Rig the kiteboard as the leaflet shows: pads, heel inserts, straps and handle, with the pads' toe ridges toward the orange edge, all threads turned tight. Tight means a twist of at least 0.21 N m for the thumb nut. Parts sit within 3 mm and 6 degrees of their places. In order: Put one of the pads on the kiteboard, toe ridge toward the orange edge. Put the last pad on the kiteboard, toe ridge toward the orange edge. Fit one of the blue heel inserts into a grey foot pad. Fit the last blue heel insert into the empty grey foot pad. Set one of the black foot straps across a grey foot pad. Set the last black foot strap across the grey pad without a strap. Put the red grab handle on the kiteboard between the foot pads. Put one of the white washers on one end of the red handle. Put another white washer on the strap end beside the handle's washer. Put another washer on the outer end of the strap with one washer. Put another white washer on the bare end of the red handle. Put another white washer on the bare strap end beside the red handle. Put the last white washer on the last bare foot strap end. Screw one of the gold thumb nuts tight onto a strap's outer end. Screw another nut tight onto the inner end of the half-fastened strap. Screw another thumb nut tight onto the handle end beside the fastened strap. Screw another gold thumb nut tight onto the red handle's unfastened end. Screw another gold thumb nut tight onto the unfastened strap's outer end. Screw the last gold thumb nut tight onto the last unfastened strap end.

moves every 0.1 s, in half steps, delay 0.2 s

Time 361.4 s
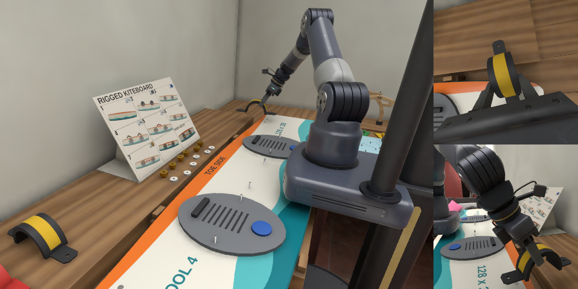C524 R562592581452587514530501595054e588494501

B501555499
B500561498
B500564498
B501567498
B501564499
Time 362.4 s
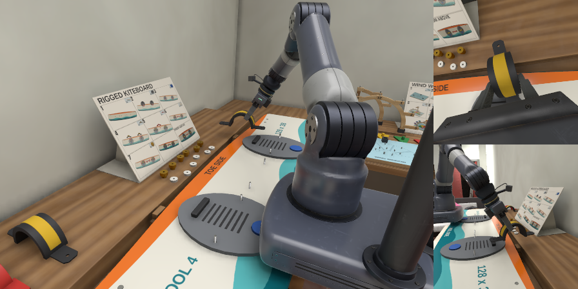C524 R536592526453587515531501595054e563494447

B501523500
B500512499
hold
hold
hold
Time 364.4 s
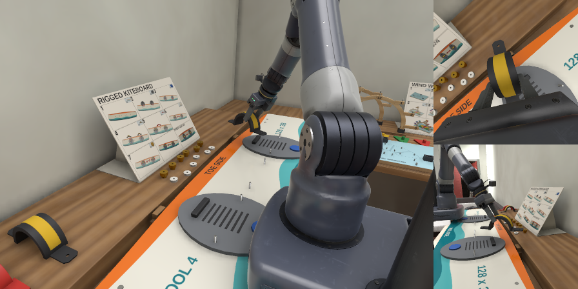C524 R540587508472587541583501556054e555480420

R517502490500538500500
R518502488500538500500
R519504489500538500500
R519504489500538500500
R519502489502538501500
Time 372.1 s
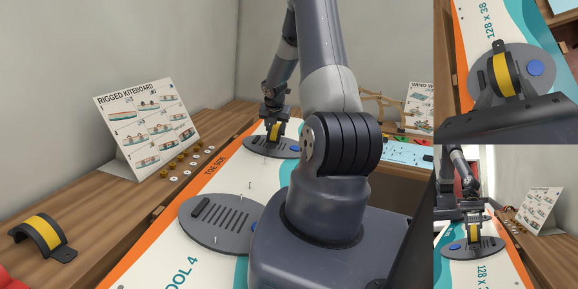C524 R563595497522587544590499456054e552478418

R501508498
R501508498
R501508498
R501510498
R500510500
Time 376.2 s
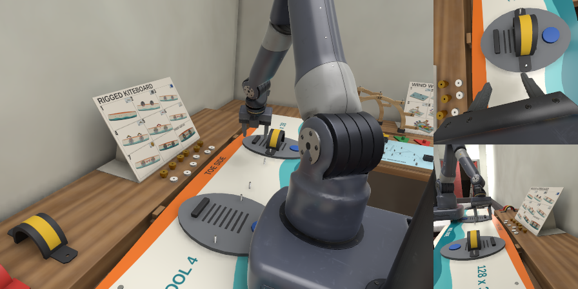C524 R534593474510591540598499478067e539469405

R401498427491472502500
R401500427489472501500
R398500424489470501500
R399502426491470502500
R400502424489470501500
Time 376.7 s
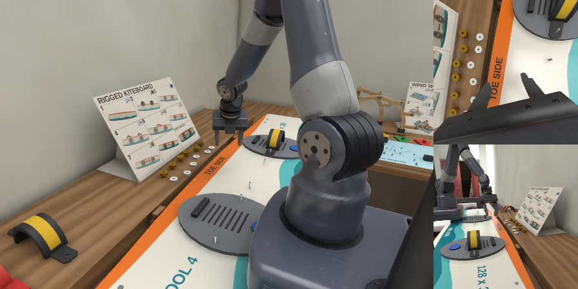C524 R510593455501594534600499502067e531466396

R400500423490470499500
R400500424490470499500
R400502424490470499500
R401502427492470498500
R401502427492470498500
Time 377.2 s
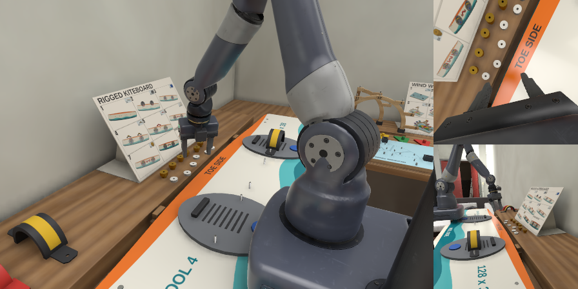C524 R484593435494597525596499529067e521466388

R402502425490470497500
R404502425490470497500
R402502425491470496500
R404502425491470496500
R403502427493472496500
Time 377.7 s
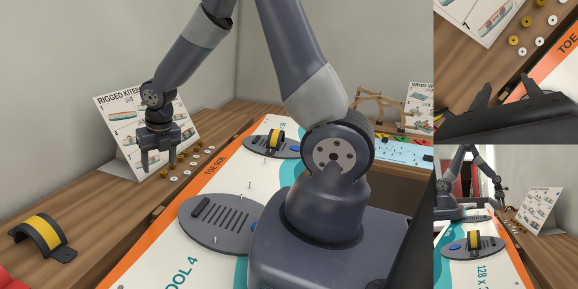C524 R455594412491598515582499557067e506470379

R402502425493472496500
R406502426493474496500
R407502428493474496500
R409502429493474494500
R409504429493476494500
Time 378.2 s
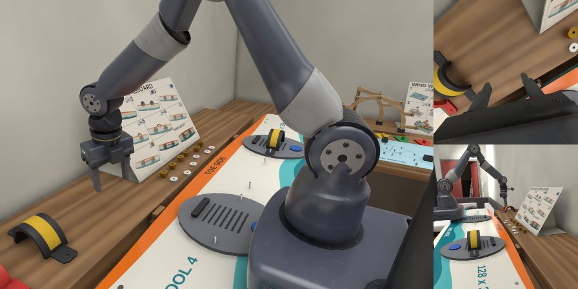C524 R429594392494600507565499576067e491480371

R410504431495478495500
R421504438495482495500
R437504449495484495500
R452504463497488497500
R465504474498494499500
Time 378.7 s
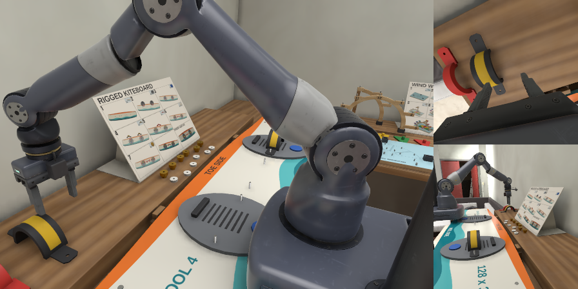C524 R407596374499600502549499587067e480492365

R481502485
R494502492
R499500498
hold
hold
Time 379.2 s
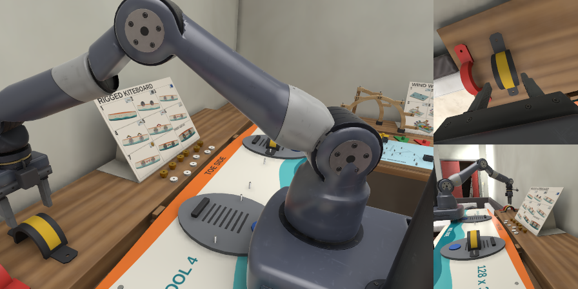C524 R399597368501600500544500590067e474501362

hold
hold
hold
R505498503
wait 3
R501508502500498500500
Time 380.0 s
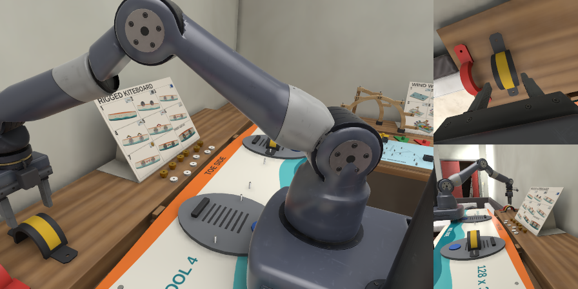C524 R399597368500600500544500590067e474500362

R501520502
R503526503
R504524501
R504520501
R502518501
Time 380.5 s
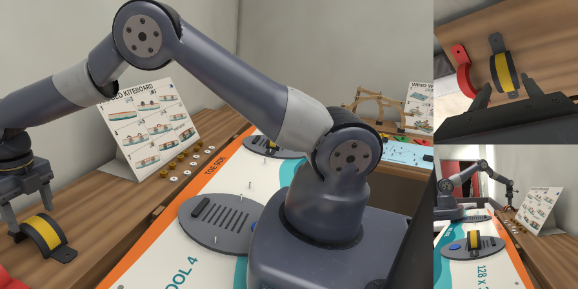C524 R399601368501600500544500590067e473502362

hold
hold
R502498501500500500460
R502498501500500500460
R502498501500500500460
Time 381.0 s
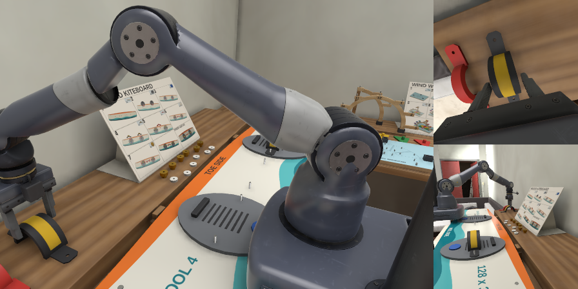C524 R399605368501600500544500590067e472504362

R504498501500500500460
R504498501500500500490
R502498501500500500490
R502498501500500500490
hold
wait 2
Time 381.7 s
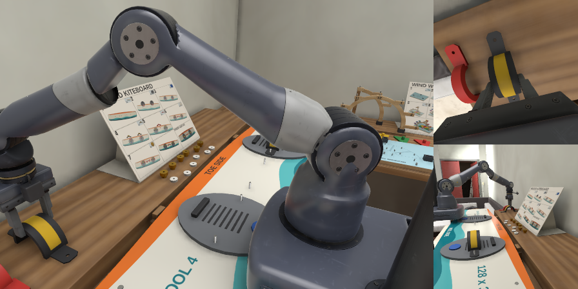C524 R399605368501600500544500590054e472505362

hold
R516482502500504500500
R532466504500510500500
R558460509499520502500
R578468512500530500500
R588472512500536500500
R588480512498536499500
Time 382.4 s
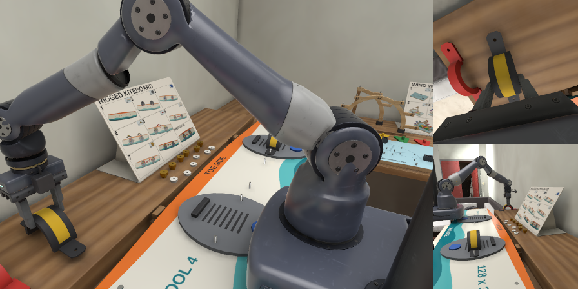C524 R408599369500600500554500584054e477496363

R587484514498536499500
R581484513501536498500
R578486512501536498500
R580486510500536500500
R578488510500536500500
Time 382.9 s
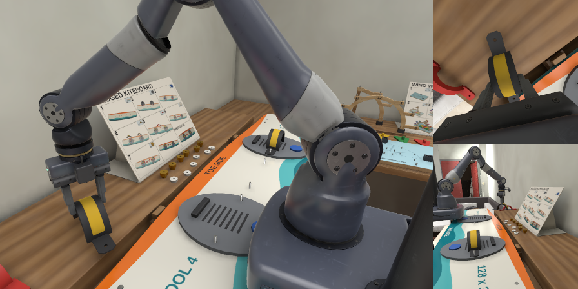C524 R430595373501600500579500561054e490480365

R576488511501536498500
R576490511501536498500
R574490511500536500500
R574490511500536500500
R576490511500536500500
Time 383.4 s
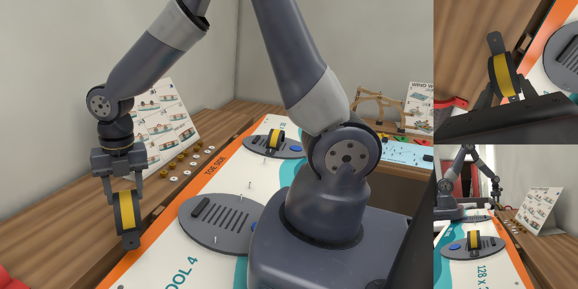C524 R451592376501600500595499531054e503469366

R576492511500536500500
R579492512500536500500
R580492510500536500500
R582492511501536498500
R586492512499536498500
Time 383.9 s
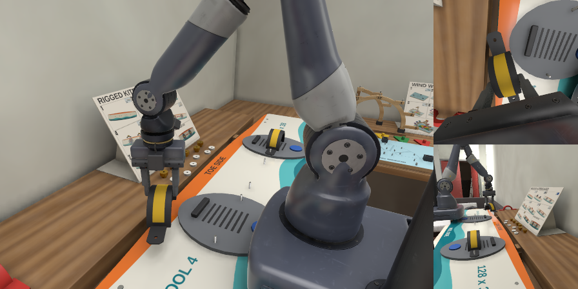C524 R471590380500600500600500497054e516462367

R585494514500536500500
R585496514500534500500
R580496510501528498500
R564498508501520498500
R544502507500512500500
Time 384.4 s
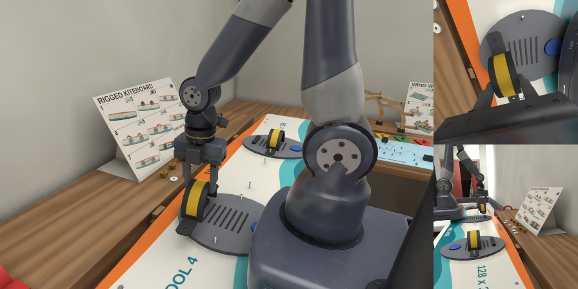C524 R494589383500600499593499464054e531457366

R524504504500506500500
R512502501
R504500501
hold
hold
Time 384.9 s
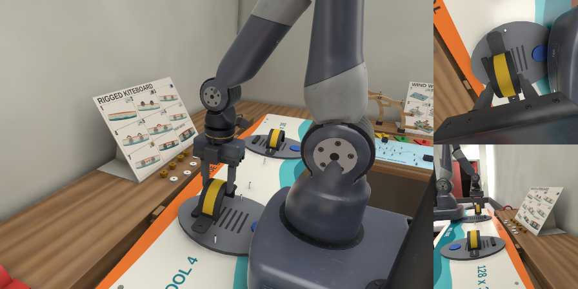C524 R502589384500600499590499456054e537456366

hold
R500500500
R498502499
hold
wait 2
R504498501
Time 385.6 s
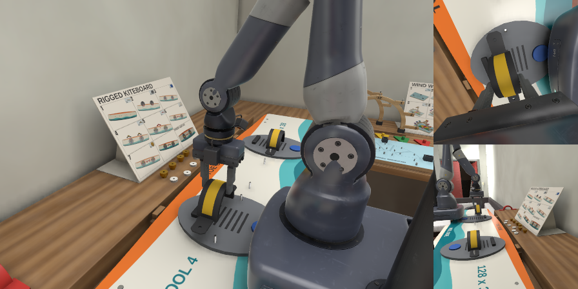C524 R502590384501600499590499457054e536456366

R508500500
R510500501
R512500501
R512500501
R510502501
R510502501
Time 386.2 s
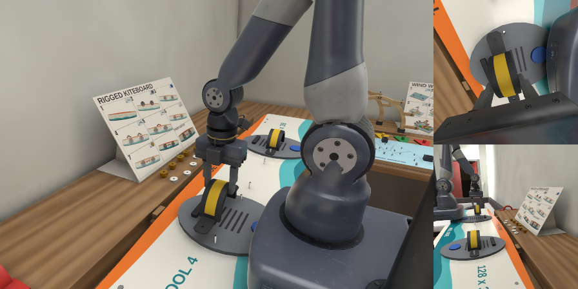C524 R504590384500600499590499457054e537456366

R512502501
R512500501
R513502499
R510502501
R510502501
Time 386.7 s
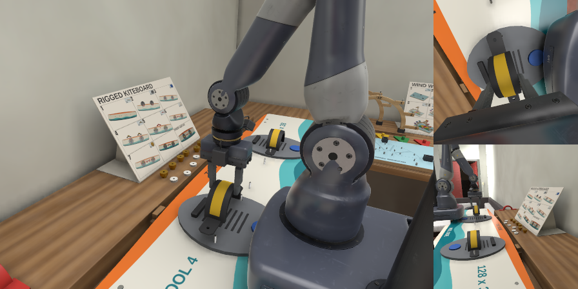C524 R507590384500600499590499457054e538455366

R510504501
R510506501
R508506500
R508508500
R506508502
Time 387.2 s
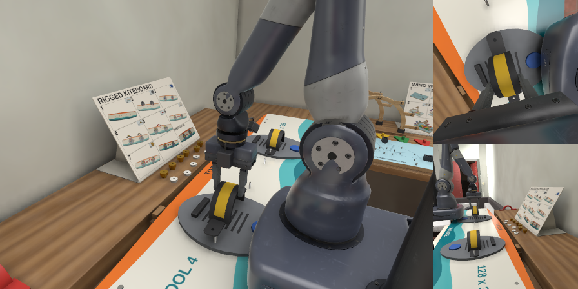C524 R510592384500600499590499457054e537456367

R504508501
R502510501
R500510500
R500510500
R500510500
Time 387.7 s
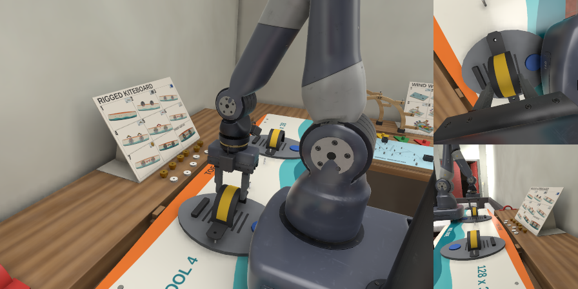C524 R511594384501600499590499456054e534457369

R502510501
R502510501
R500508500
R500508500
R500510500
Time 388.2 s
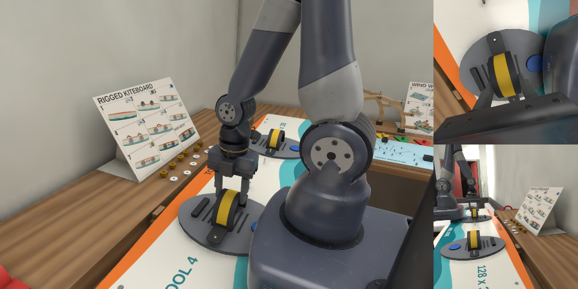C524 R511597384500600499590499457054e531458371

R500510500
R500506500
hold
R502500501
hold
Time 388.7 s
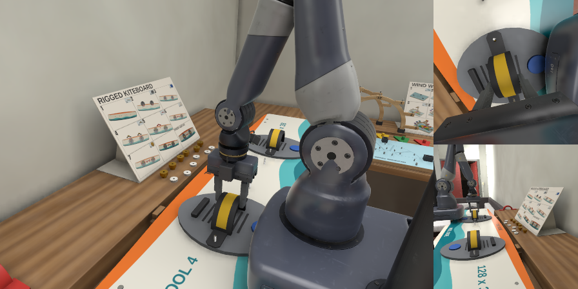C524 R511600384501600499590499457054e527459373

hold
R500502500500500500513
hold
hold
hold
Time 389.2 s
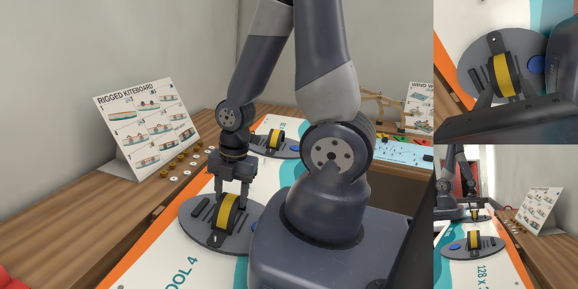C524 R511600384501600499590499457057e527459373

hold
hold
R494478498500496500500
R483456495500492500500
R454450486500482500500
R423456478500474500472
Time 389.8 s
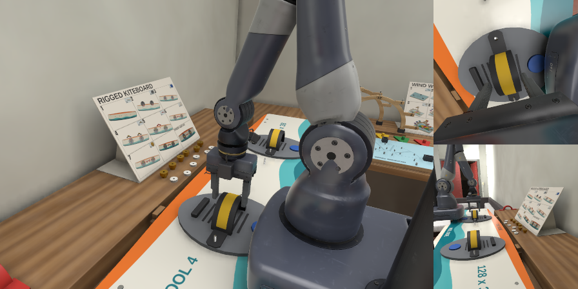C524 R509595384501600499591499459067e532457369

R400470470500466500500
R389482467500462500500
R385492464498458499500
R383496466498456501500
R385502466498456501500
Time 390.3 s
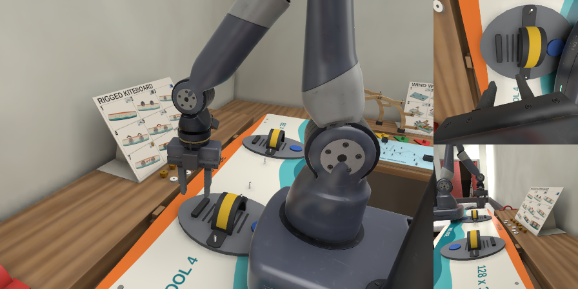C524 R486588377501600500599499486040e530457364

R385506466499456502500
R383508466499454502500
R385508464499454502500
R389510467498454501500
R389512467498454499500
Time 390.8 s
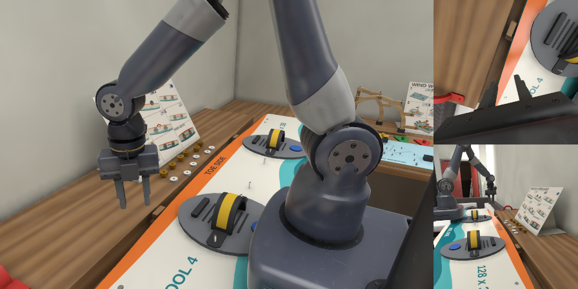C524 R451589365501600500595499533039e506467360

R385514466500454500500
R385514466499454502500
R387514467499456502500
R389514467499458502500
R389516467499460502500
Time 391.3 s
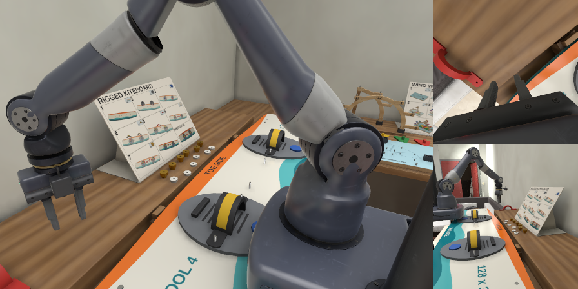C524 R423593356502600500575499566039e490479357

R395516469499464502500
R408516472499470502500
R424514476499476502500
R444512484499484502500
R463510490499490502500
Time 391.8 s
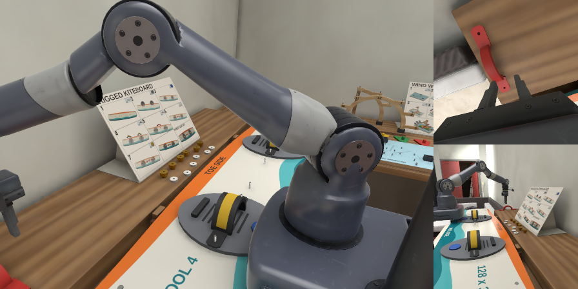C524 R395598347502600500549499587039e473503352

R481506495
R492502498
R498500499
hold
hold
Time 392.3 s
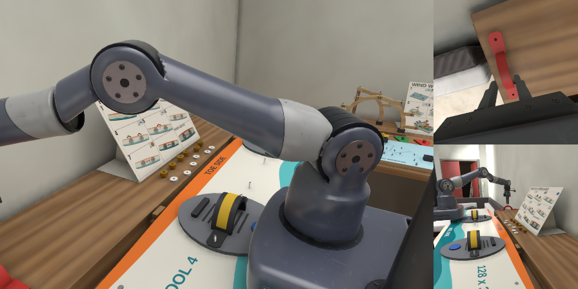C524 R387600345501600500543500590039e467516350

hold
hold
hold
R503496503
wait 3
R502510501
R502520501
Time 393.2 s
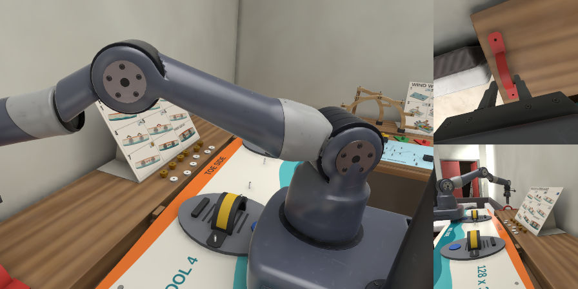C524 R387600345501600500543500590039e467516350

R502526501
R502524501
R502522501
R504516501
R504508501
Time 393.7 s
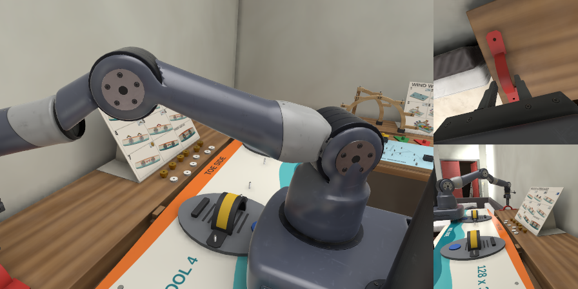C524 R387605345501600500543500590039e466519350

hold
hold
R502498501500500500462
hold
hold
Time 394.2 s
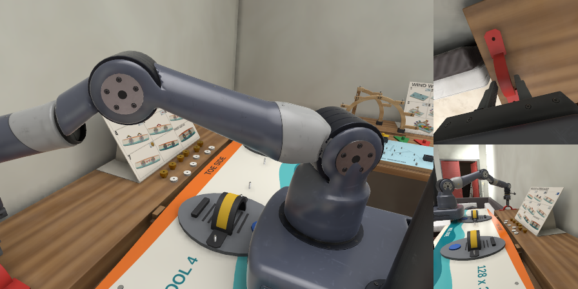C524 R387608345501600500543500590038e466520350

hold
hold
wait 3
R514484510499502502500
R530470520499506502500
R553466536500512500500
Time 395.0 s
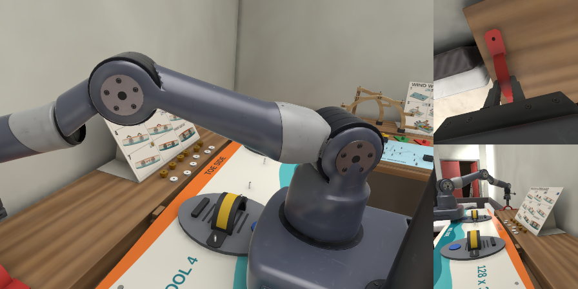C524 R387608345501600500543499590023e466520350

R572474548501518498500
R587480556500522500500
R590484558500524500500
R590486560500526500500
R590488560501526498500
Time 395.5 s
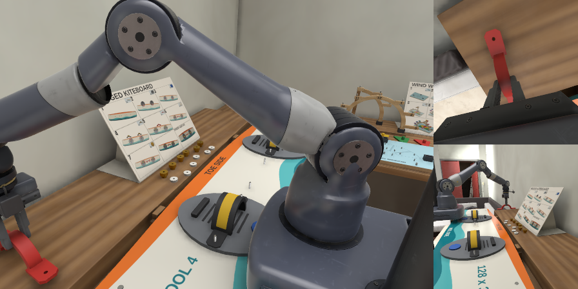C524 R402602355500600500555500584023e474499356

R590488558501526498500
R592490561500528500500
R590490560500530500500
R590492558501530498500
R590492558501528498500
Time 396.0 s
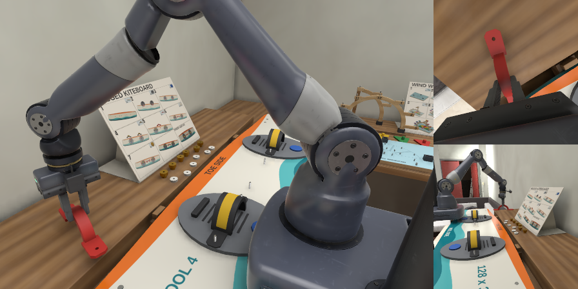C524 R428599373500600500576500565023e490480366

R590492560500528500500
R588492558500530500500
R588492558501532498500
R590494560501530498500
R590494560500530500500
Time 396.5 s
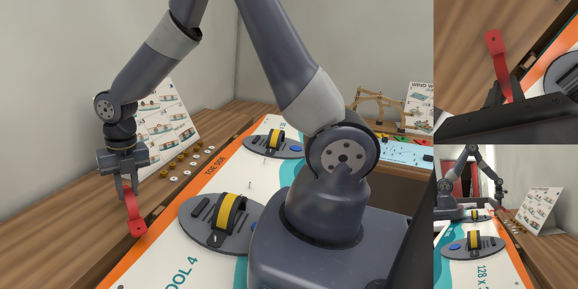C524 R449597388500600499590500544023e500473373

R590494558500530500500
R588494558501530498500
R588496560501530498500
R588496560500530500500
R590496560500530500500
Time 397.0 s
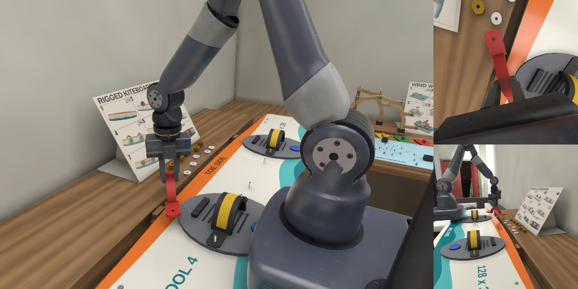C524 R473596404500600499599500517023e513467381

R588496558502528499500
R586496557502526499500
R588496560501526498500
R590498560501528498500
R588498560501526498500
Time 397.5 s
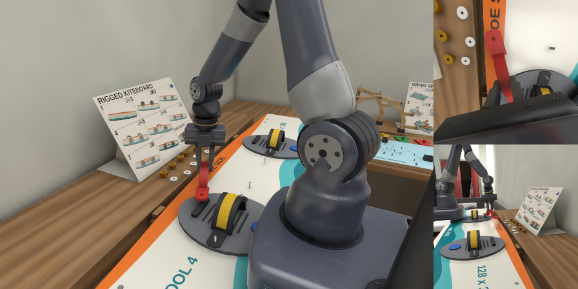C524 R496595421500600499599500489023e525464388

R588498560500524500500
R584498557500524500500
R577500553501520498500
R567502546501516498500
R549502535501510498500
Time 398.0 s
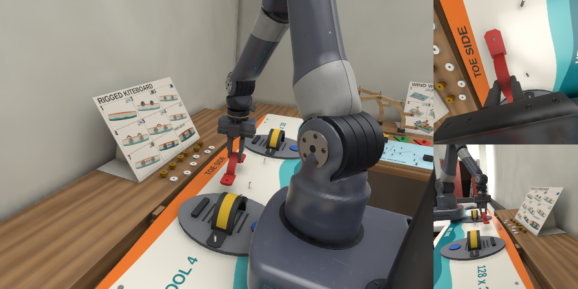C524 R519595437499600498594500465023e537464396

R533502525502506499500
R519502513
R509502504
R503502503500500500500
hold
